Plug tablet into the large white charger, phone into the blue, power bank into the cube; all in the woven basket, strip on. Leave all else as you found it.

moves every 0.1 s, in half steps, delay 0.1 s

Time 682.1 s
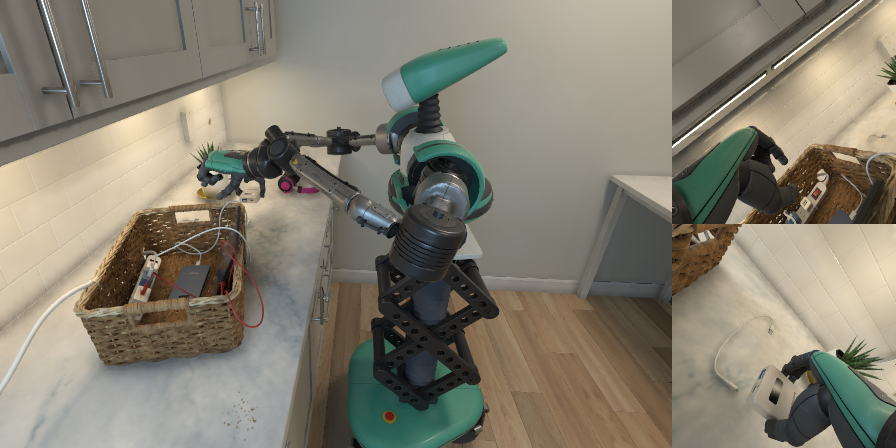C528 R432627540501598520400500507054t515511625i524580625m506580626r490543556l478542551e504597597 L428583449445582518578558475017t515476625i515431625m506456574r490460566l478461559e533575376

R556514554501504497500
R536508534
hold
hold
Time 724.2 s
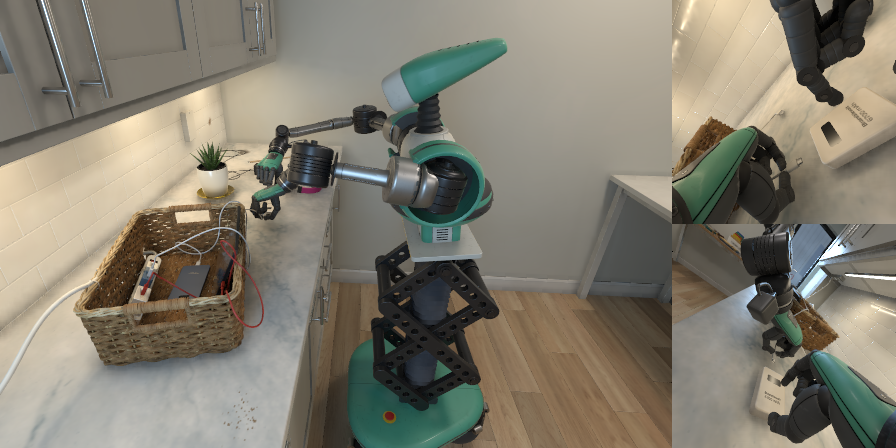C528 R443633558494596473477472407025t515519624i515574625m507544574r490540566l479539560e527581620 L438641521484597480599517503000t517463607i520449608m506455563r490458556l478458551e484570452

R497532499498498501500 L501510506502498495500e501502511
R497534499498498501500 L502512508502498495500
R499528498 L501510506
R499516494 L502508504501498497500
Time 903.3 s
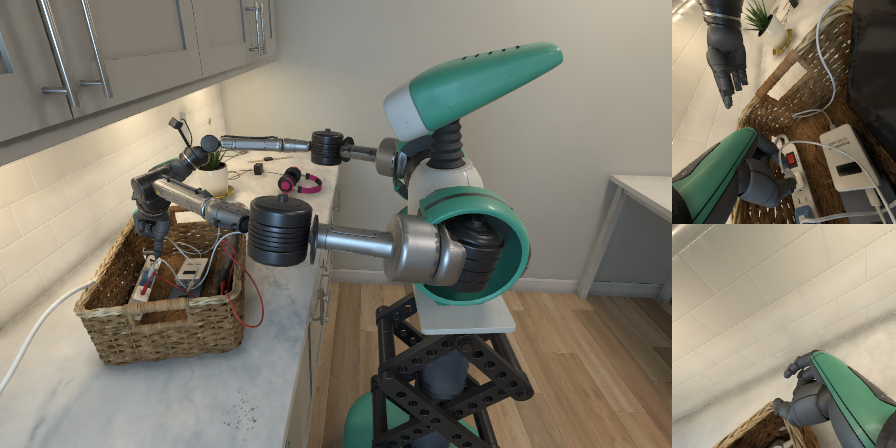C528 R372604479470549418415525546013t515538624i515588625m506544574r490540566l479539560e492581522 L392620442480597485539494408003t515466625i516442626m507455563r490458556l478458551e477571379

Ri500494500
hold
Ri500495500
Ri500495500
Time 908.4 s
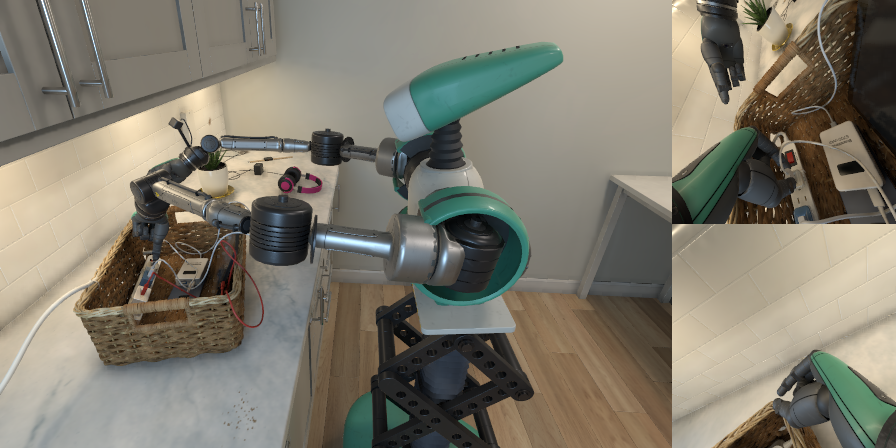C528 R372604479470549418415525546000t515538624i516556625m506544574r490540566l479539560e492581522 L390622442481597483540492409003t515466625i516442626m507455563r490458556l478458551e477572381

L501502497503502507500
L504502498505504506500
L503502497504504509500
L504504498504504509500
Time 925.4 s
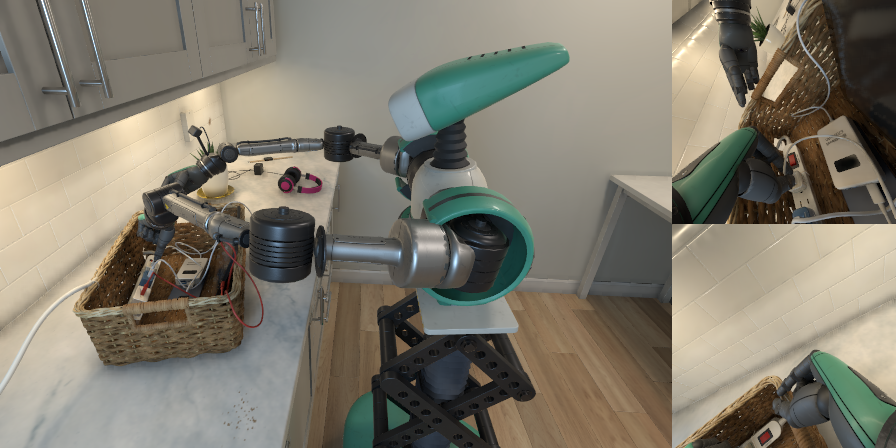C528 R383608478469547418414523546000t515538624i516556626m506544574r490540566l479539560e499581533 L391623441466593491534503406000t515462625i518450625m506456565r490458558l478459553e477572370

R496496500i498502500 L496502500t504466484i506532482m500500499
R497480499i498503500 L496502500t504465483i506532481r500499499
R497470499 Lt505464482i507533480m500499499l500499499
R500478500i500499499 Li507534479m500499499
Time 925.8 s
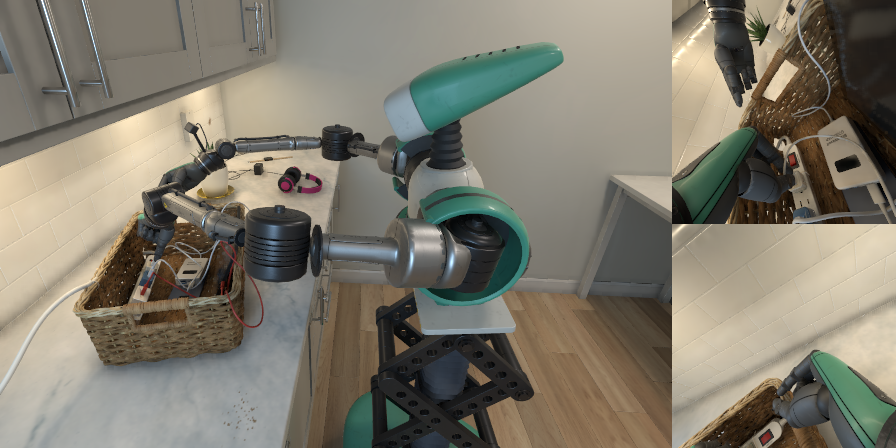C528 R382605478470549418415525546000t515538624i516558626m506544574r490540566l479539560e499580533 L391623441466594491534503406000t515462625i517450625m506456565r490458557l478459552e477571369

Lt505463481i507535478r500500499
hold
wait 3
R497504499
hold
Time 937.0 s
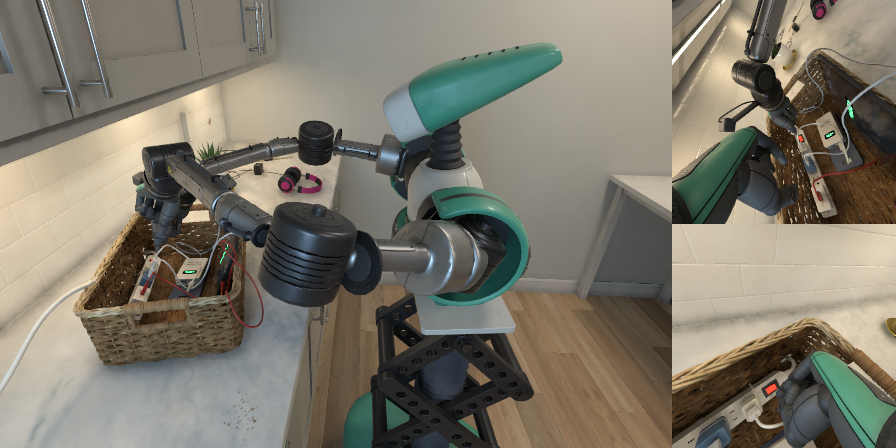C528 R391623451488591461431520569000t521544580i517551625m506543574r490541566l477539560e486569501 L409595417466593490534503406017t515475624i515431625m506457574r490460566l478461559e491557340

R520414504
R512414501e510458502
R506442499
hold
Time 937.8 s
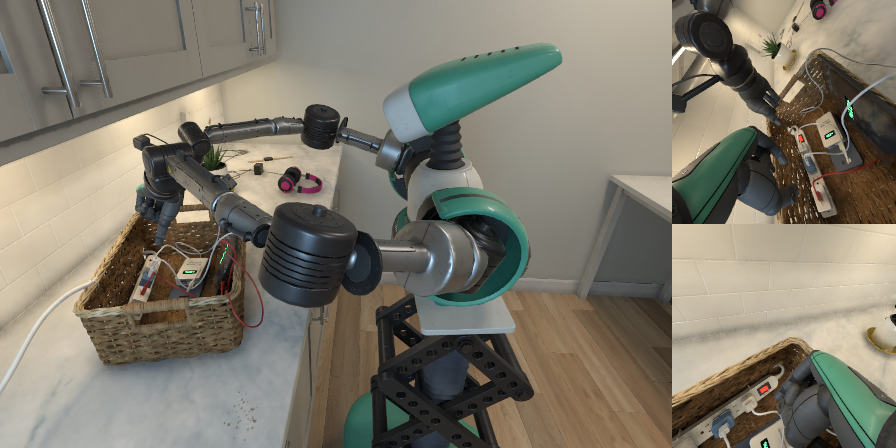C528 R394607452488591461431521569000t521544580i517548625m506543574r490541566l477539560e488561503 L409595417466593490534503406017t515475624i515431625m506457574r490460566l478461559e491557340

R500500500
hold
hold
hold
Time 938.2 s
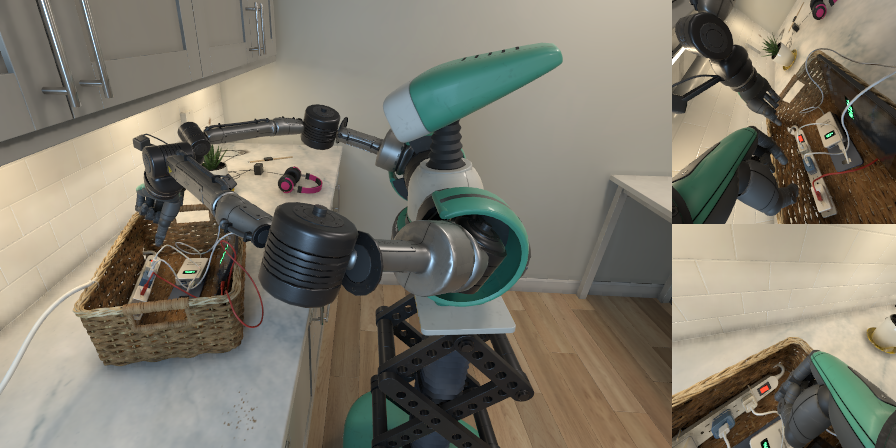C528 R394607452488591461431521569000t521544580i517548625m506543574r490541566l477539560e488561503 L409595417466593490534503406017t515475624i515431625m506457574r490460566l478461559e491557340

Rt500500508i499509503
Rt498493527i497527504
Rt496470542i498540503l501500500
Rt494447534i499545498
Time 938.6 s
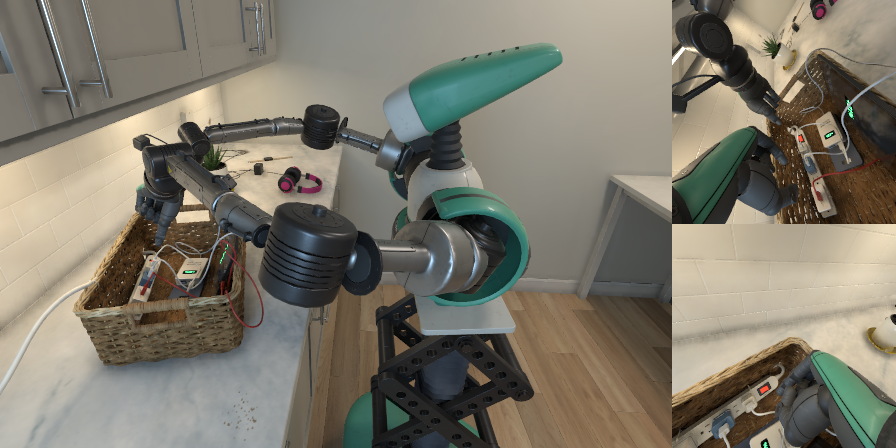C528 R394607452488591461431521569005t519537607i515572629m506544574r490541566l478539560e488561503 L409595417466593490534503406017t515475624i515431625m506457574r490460566l478461559e491557340

Rt496451517i500534495l501500500
Rt498471501l501500500
Rt499489498
hold
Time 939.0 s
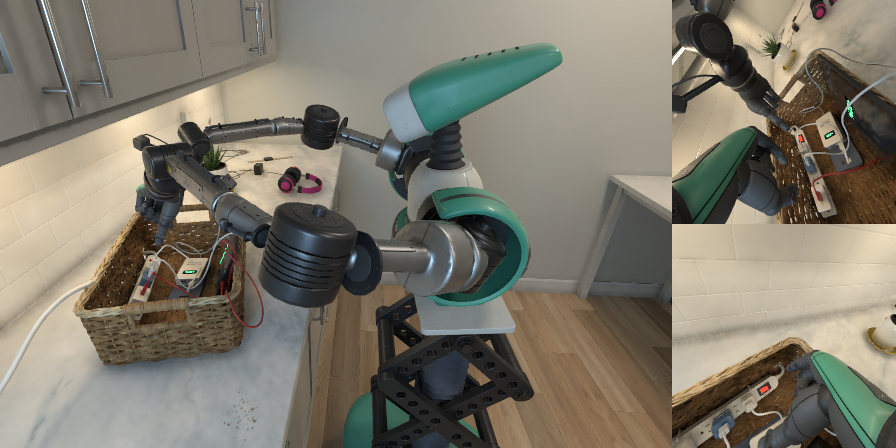C528 R394607452488591461431521569068t515491624i515605624m506543574r490541566l478539560e488561503 L409595417466593490534503406017t515475624i515431625m506457574r490460566l478461559e491557340

hold
R511482510509490509500t500507501i500497501 L516492501505486502500
R524466518516482519500t500513501i500492501 L529486502511472504500
R532458521517478523500t500515501i500488501 L538480502513464505500
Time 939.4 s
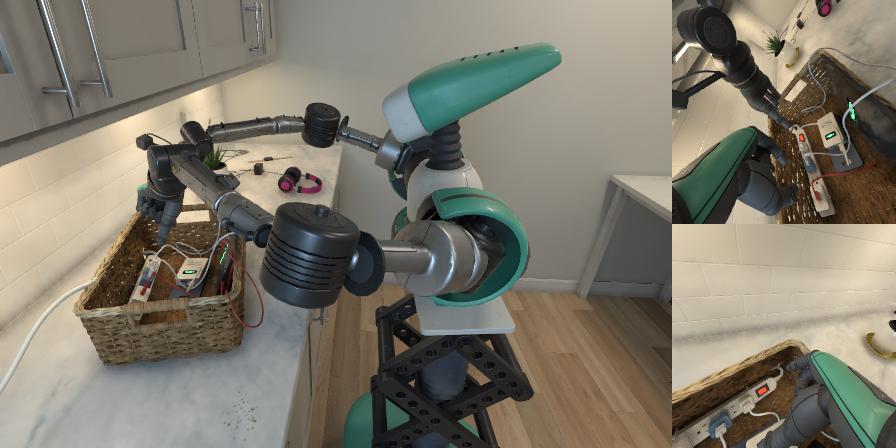C528 R395604454485593465425512565062t515495624i515601625m506543574r490541566l479539560e490558508 L411594417466593490543507410017t515475624i515431625m506457574r490460566l478461559e493555338

R532460522517478523500t500512500i500489500 L541480503515464504500
R531464523516478521500t500512500 L538482502515464504500
R528468522516478521500t500514500i500492499 L534484502515464504500e524470491
R529472524516478521500t500514500i500488500 L534484502514462502500e522472494
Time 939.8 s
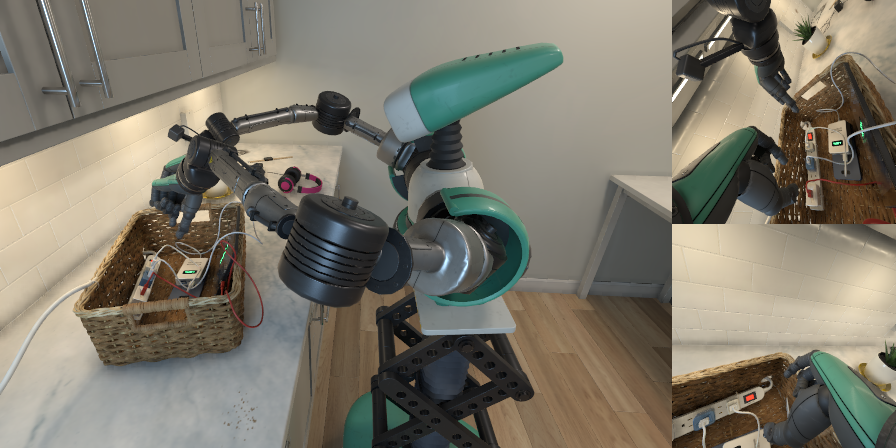C528 R401597458476593472416494554043t515509624i515590625m506543574r490541566l479539560e495555517 L419590417465593491563516424017t515475624i515431625m506457574r490460566l478461559e497552334

R531476530517478523500t500512500i500487500 L537482503512462503500
R535482532517478523500t500508500i500488500e541494556 L537482503513462505500
R536486534517478523500t500501500i500490500e545494554 L535480504515464504500
R535494537516478521500t500501500i500495500 L537482503514464502500
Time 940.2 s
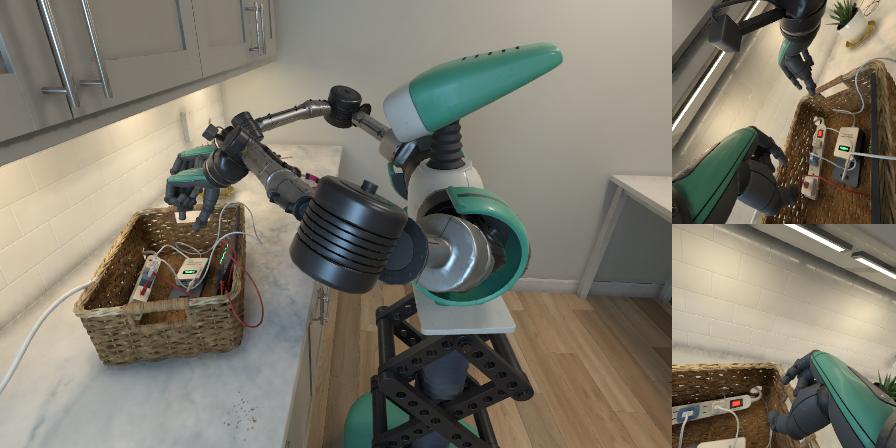C528 R407593465464591479411474538022t515522624i515575625m506543574r490541566l479539560e503553528 L426586418464593491580526446017t515475624i515431625m506457574r490460566l478461559e501547333

R535498537516478521500t500499500i500499500 L537484503512464503500
R535496537516478521500t501508499i501493499m500500499r500500499l500500499 L535482504513464505500
R536496539518478520500t500501500i500498500m500500501r500499500l501500500 L535482504515464504500
R536496539519478522500t501508498i501492498m500500499r500500499l500500499 L537482503514462502500
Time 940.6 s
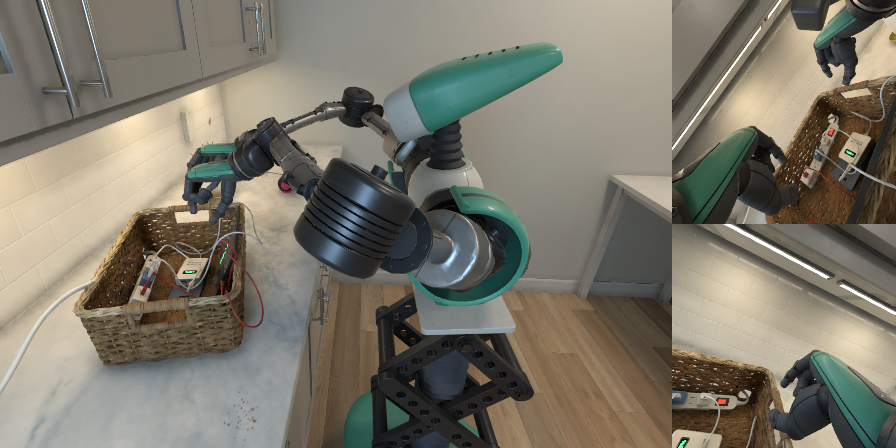C528 R415592474452586484413454516015t516526624i516568625m506543574r490540566l479539559e516556543 L434582419464593492591533475017t515475624i515431625m506457574r490460566l478461559e503542335

R536496539517478523500t499498500i499502500m500500501r500500501l500500501 L537482503512462503500e504468527
R536498539516478521500 L535482504513464505500
R536498540516478521500t499496501i499504501 L535482504513464505500
R536496539517478523500 L537482503512464503500
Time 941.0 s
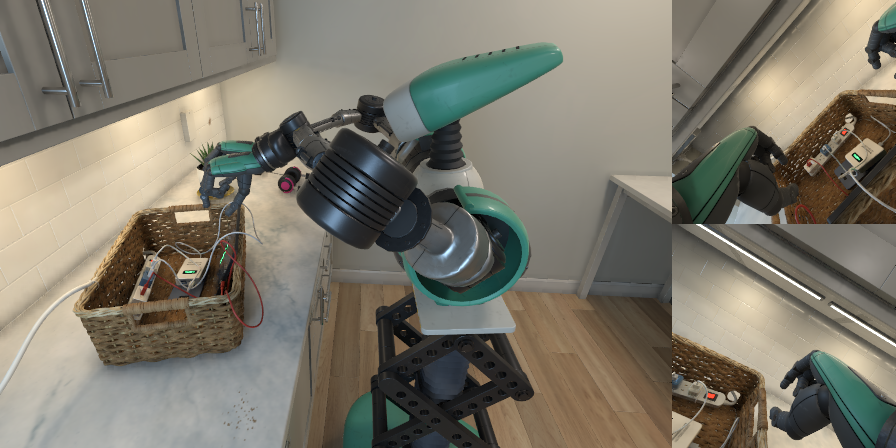C528 R421591481442580485419441498016t515525624i515569625m506543574r490540566l478539560e526562551 L441579419463593492593537500017t515475624i515431625m506457574r490460566l478461559e503538339

R532498536516480521500l501500499 L534482502512466503500
R522500523510488513500 L521490501507478501500
R508500507 L506496499
hold
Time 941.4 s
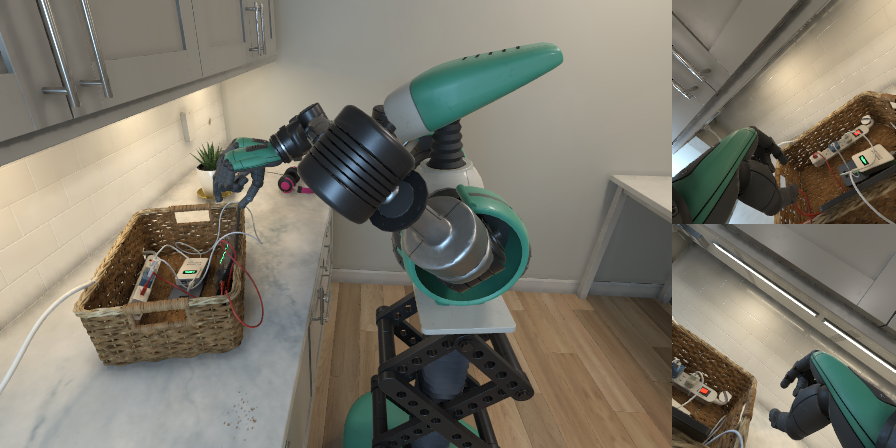C528 R427590487434574485428433483018t515523624i515570625m506543575r490540566l479539560e538570557 L447576420463593491590538521017t515475624i515431625m506457574r490460566l478461559e503534345

L497500497500500500500
hold
L503500501
B494504500
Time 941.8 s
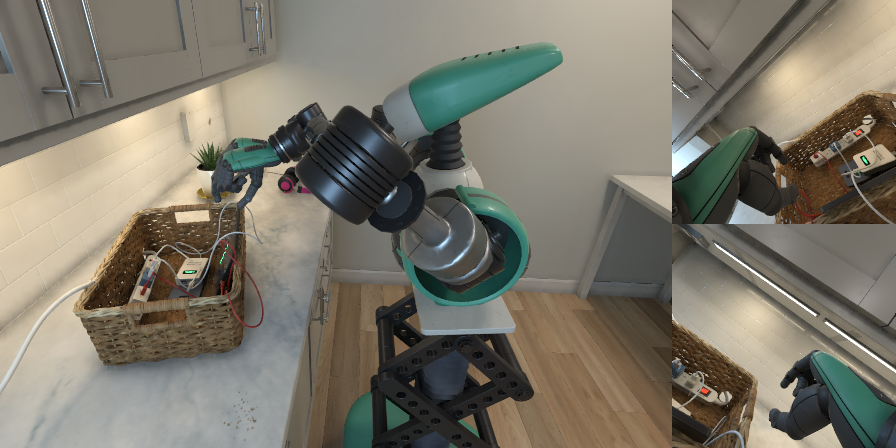C528 R427590487435574485428433483018t515523624i515570625m506543575r490540566l479539559e538570557 L446576419463593491590538521017t515475624i515431625m506457574r490460566l478461559e503533345

B483512500
B472519500
B464524501
B462526501
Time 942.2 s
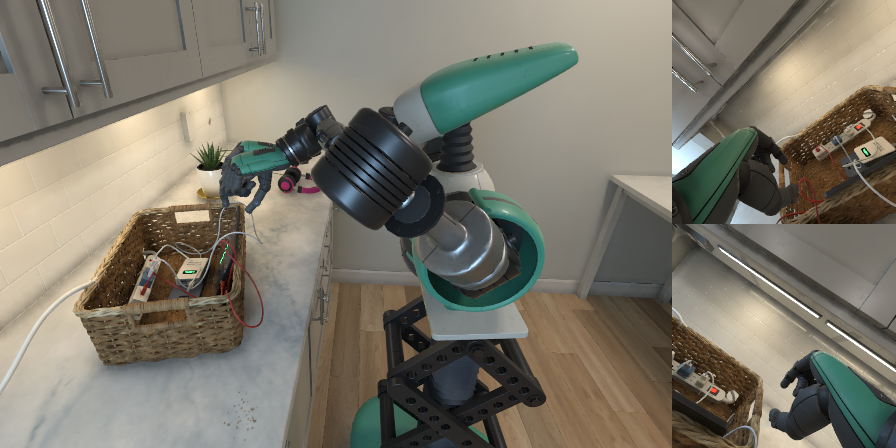C528 R436590479435574485428433483018t515524624i515570625m506543575r490540566l479539559e548570550 L456577412464593491590537521017t515475624i515431625m506457574r490460566l478461559e513533338

B464525501
B471519500
B482512500
hold
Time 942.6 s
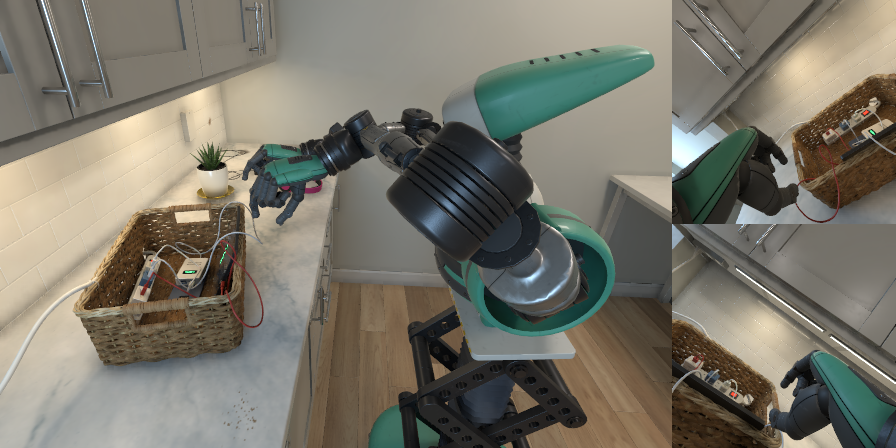C528 R449589469434574485428433483018t515524624i515570625m506543575r490540566l479539559e558570541 L469576402463593492590538521017t515475624i515431625m506457574r490460566l478461559e524533329

hold
hold
hold
hold
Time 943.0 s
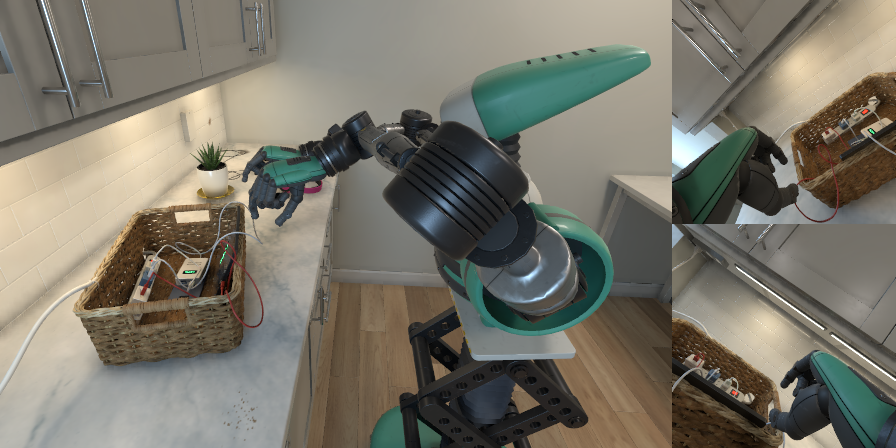C528 R447591470435574485428433483018t515524624i515570625m506543575r490540566l479539559e559570540 L467577403464593491590537521017t515475624i515431625m506457574r490460566l478461559e525533328

hold
hold
hold
hold
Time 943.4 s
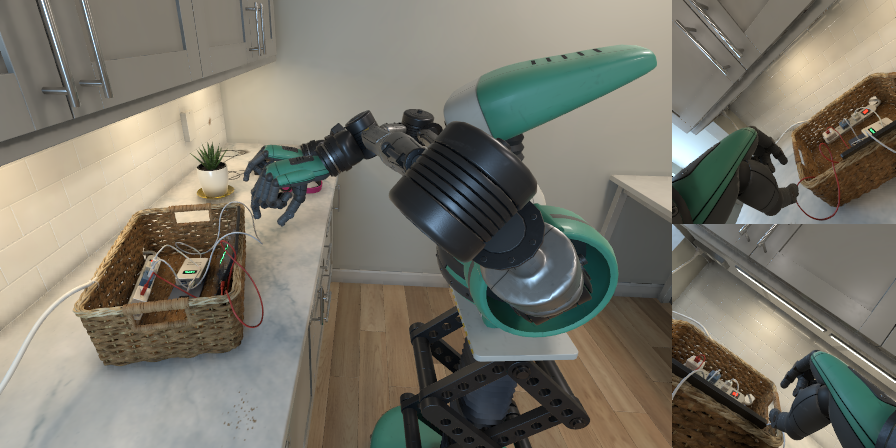C528 R448590469435574485428433483018t515524624i515570625m506543575r490540566l479539559e560570540 L469576402463593491590538521017t515475624i515431625m506457574r490460566l478461559e525533328

hold
R512530501499500503500 L508540498493500508500
R520562504500500504500 L513584499483498517500
R522578505500500504500 L513606500481498520500e466506551
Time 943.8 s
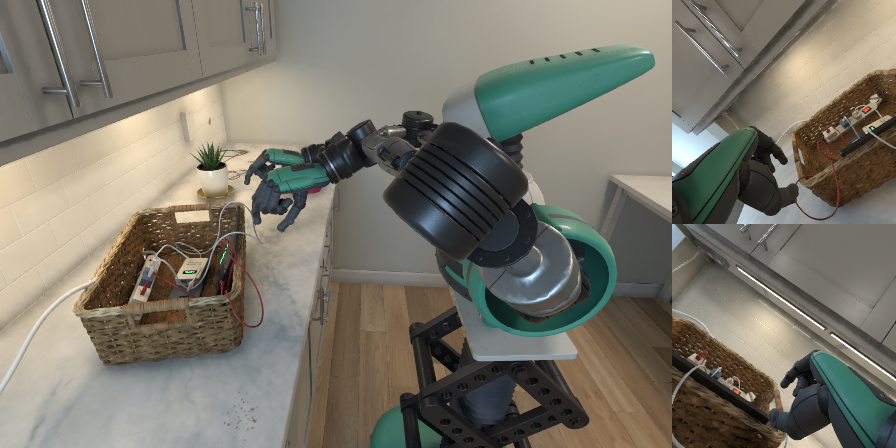C528 R450596470433573485429432483018t515524624i515570625m506543575r490540566l479539559e561573541 L469585402458590486588544519017t515475624i515431625m506457574r490460566l478461559e522534331

R520576506500500504500 L512604501481498520500e463506563
R520576506497500503500 L513602499480498518500e458516575
R521572503497500503500 L513594499482498517500e456524580
R513546500 L508560498490498511500e472518553
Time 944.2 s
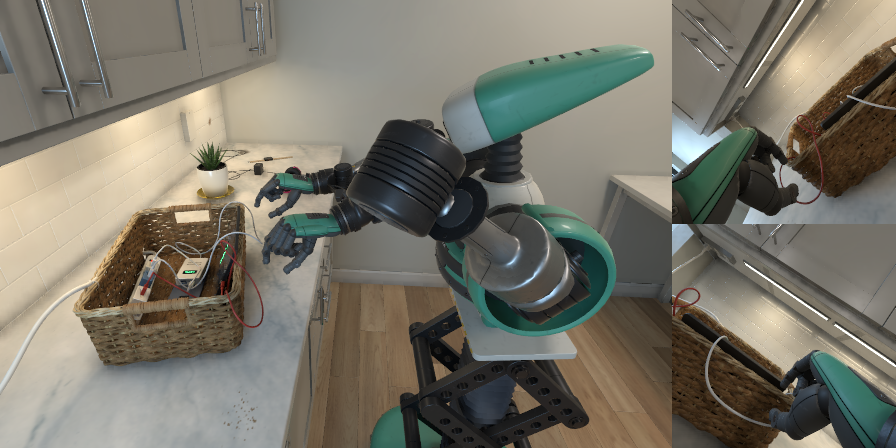C528 R454611471432571484430430484018t515524624i515570625m506543575r490540566l479539559e563578542 L471604402448581474581556514017t515475624i515431625m506457574r490460566l478461559e516536342

R504516500501500502500
hold
hold
hold
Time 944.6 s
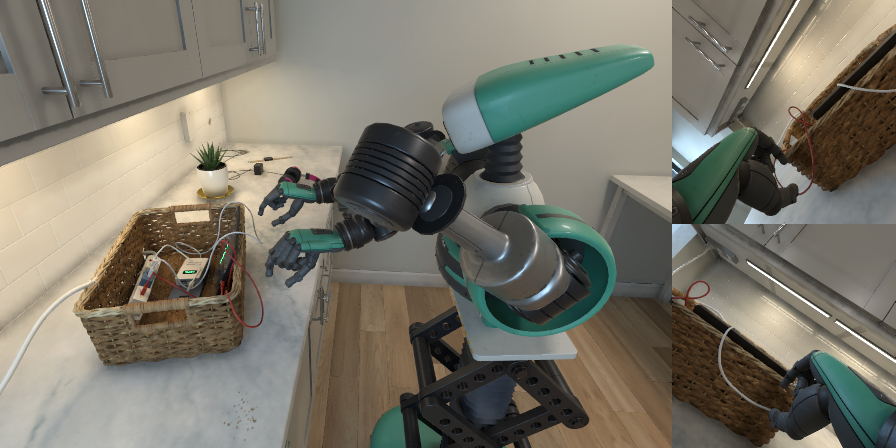C528 R455614471431571484431429484018t515524624i515570625m506543575r490540566l479539559e564579542 L472609401445579471579560513017t515475624i515431625m506457574r490460566l478461559e512538348

hold
R499498503 L501500502
hold
L500500500
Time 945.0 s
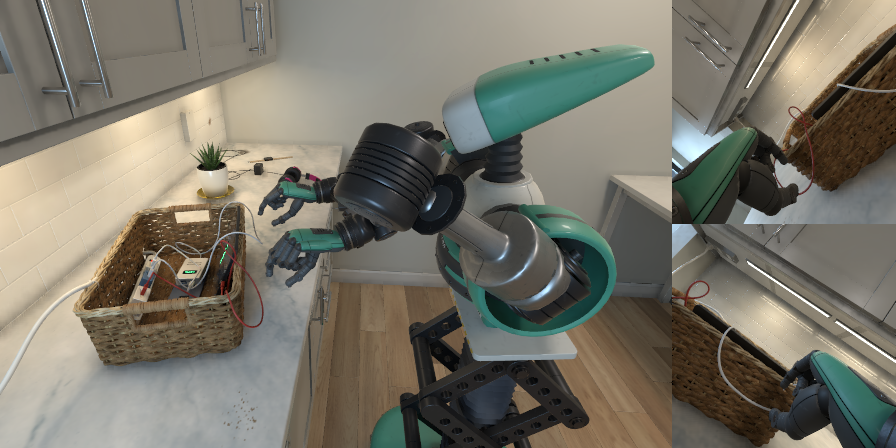C528 R455614471431571484431429484018t515524624i515570625m506543575r490540566l479539559e564579542 L472609402446579471579559513017t515475624i515431625m506457574r490460566l478461559e512538349

hold
R500500500
hold
R496508500t500505500i500496500 L496514495500500504500t500496500i500503500
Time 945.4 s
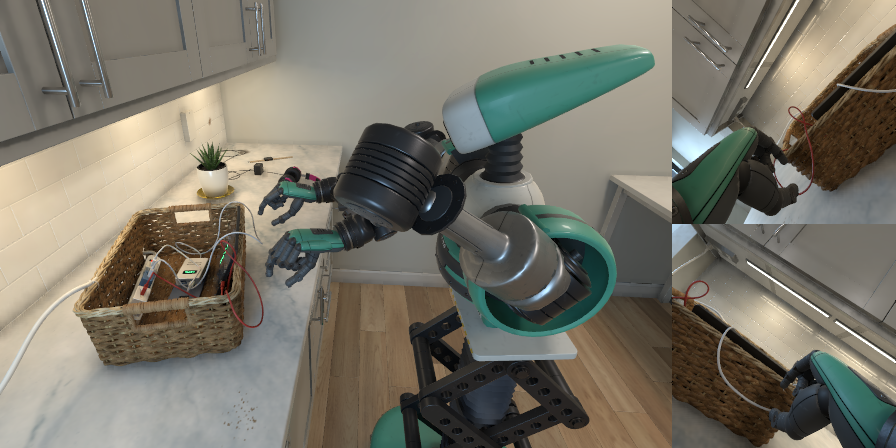C528 R455614471431571484431429484018t515524624i515570625m506543575r490540566l479539559e564579542 L471609401446579471579559513017t515475624i515431625m506457574r490460566l478461559e512538349

R490520498 L485542487500498513500
R485528496t500505500i500496500 L481560482500496520500t500496500i500503500
R485528496t500501500 L479556483502496519500i500503500e475534536
R485524496t501507498i501493498m500500499r500500499 L481544487501498513500t500501500i500499500
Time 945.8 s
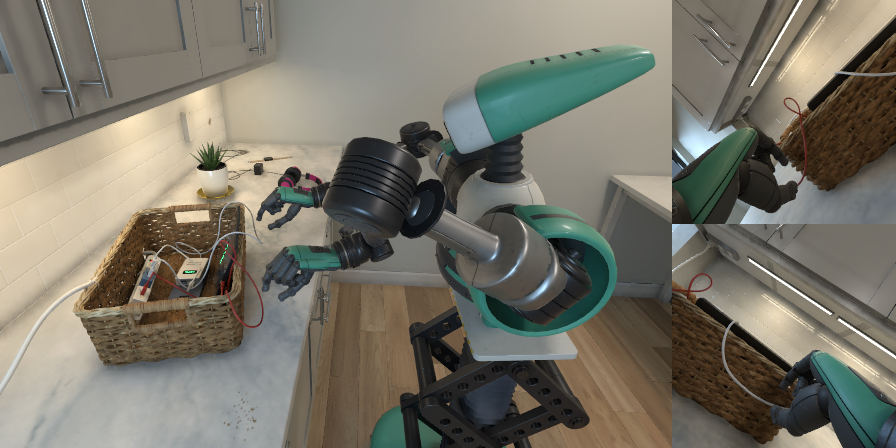C528 R453619471431571484431429484011t515529624i515566625m506543575r490540566l479539559e560580541 L467619398438572470572568515011t515471624i515434625m506457574r490460566l478461559e507545354

R484520494t500501500i500499500m500501500 L482530489t501492498i501508498m500500499r500500499e486526504
R482518495t501506499i501494499m500500499 L485520492t500499500i500501500m500500501r499500500e487528486
R484516494t501515495i502486495m500500497r500500497l500501498 L487516491t500494499i500505499m500499500e490524483
R488510499t499498501i499501501m500500501r500500501l500500501 L490512493t501483495i502516495m500500498r500499498l501500498e493518490
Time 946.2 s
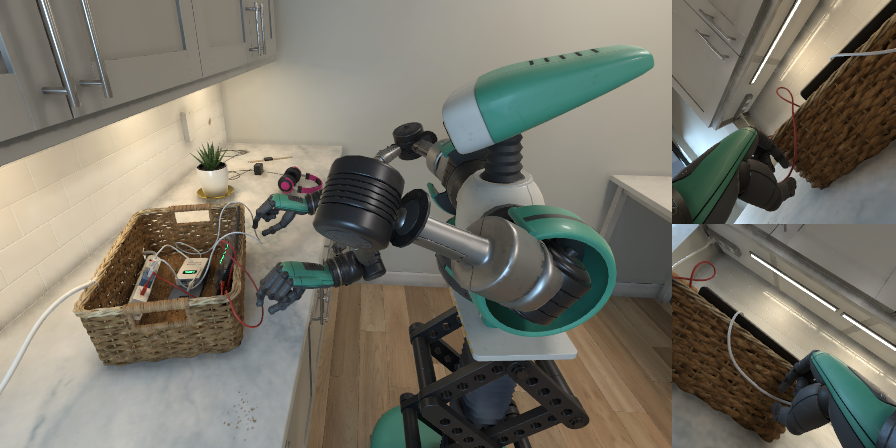C528 R449624470431571484431429484000t516536623i516558623m506543573r490540565l479539559e555580540 L464624396436571470570570515006t515468624i516437625m506457574r490460566l478461559e505550353

R496504500t500503500i500498500m499500500r500500501l500501500 Lt500501500i500499500m499500500r500500501l501500501e497508493
Rt499490503i498509503m500500502l500500501 L501500502t501491497i501509497m500500499r500500499l501500499
Lt499511503i498491503m500500502r500500501l500500501
Lt499508502l500500501
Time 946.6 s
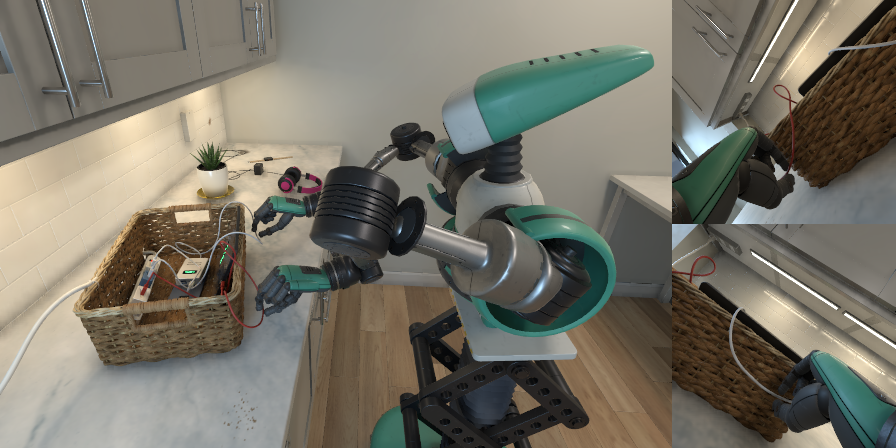C528 R448624470431571484431429484005t515532624i515562625m506544574r490540566l479539559e555580540 L463625396436571470570570515000t516461622i516444623m506456573r490460565l479461559e504551353

Lt499510503i498491503m500500501r500500501
Lt500504501i500497501
Lt500501500
Rt500504500i500498500 Lt500494500i500504500
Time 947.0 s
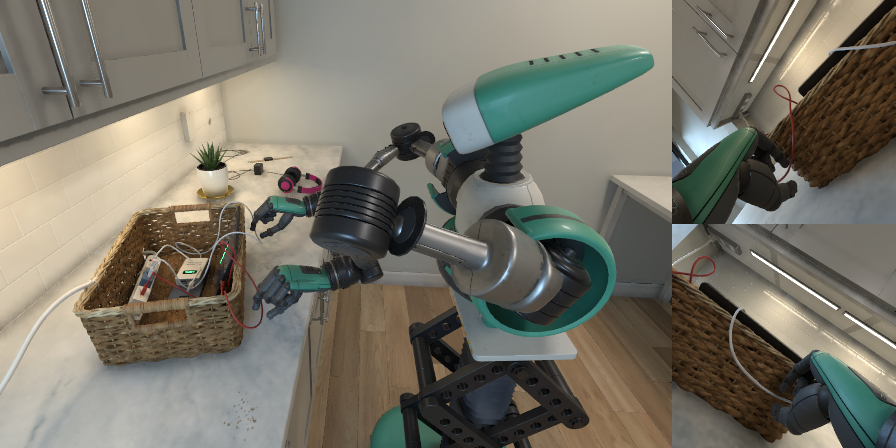C528 R448624469431571484431429484008t515530624i515563625m507544574r490540566l479539559e555580540 L463625396436571470570570515010t515471625i515436626m506456574r490460566l479461560e504551353

Rt500506500i500496500 Lt500493500i500506500
Li500506500
Rt500505500i500496500 Lt500494500i501507500
Rt500505500i500496500 Lt500495500i501507500
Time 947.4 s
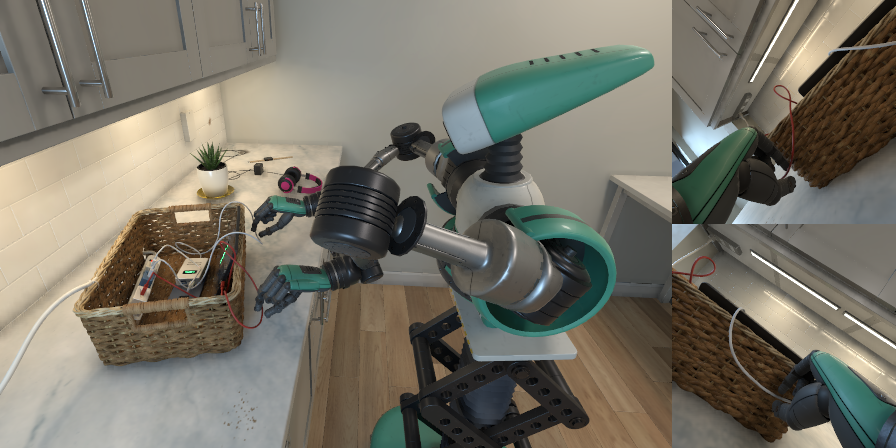C528 R448624470431571484431429484001t515535624i516560625m507543574r490540566l479539559e555580540 L463625396436571470570570515000t515464625i516441626m506456574r490460566l479461560e504551353

Rt500505500i500496500 Lt500495500i501507500
Rt500505500i501495500 Lt500494500i501507499
Rt500504500i501495500 Lt500492499i501507498
Rt500506500i501495500
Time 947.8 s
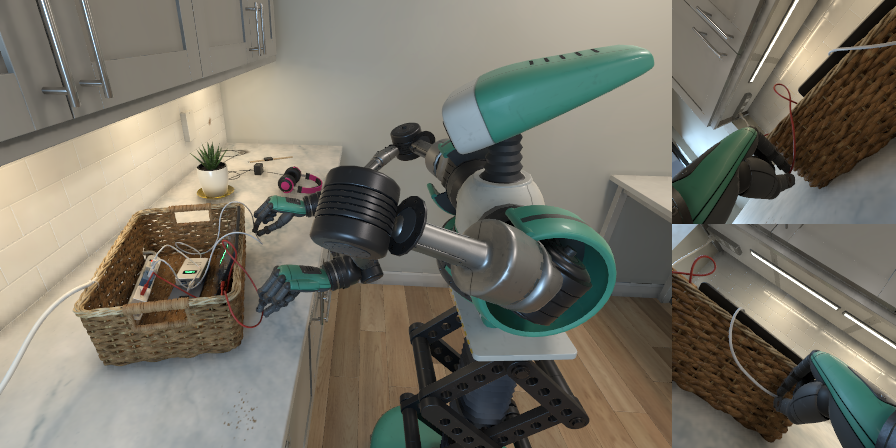C528 R448624470431571484431429484000t515541625i516554626m506543574r490540566l479539559e555580540 L463625396436571470570570515000t515461626i516446626m506456574r490460566l479461560e504551353

Ri501495499 Lt501495498i501506498
Rt500505499i501494498 Lt501490497i502510497m500500498r500500499l500500499
Rt500503499i500496499 Lt501486495i502514495m500500497r500500497l501500497
Rt501510497i501490497m500500498r500500499l500500499 Lt501484494i502514495m500500497
